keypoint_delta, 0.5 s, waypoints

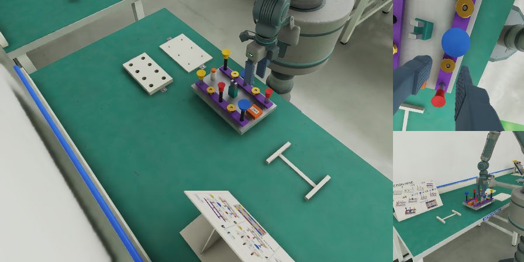R 191 693 676, 3 100 2, 77 -3 64, 39. Base. Camera 1652, -3 84 54, 100 3 0

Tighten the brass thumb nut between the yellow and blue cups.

R450493561501500502501500503 B500500500
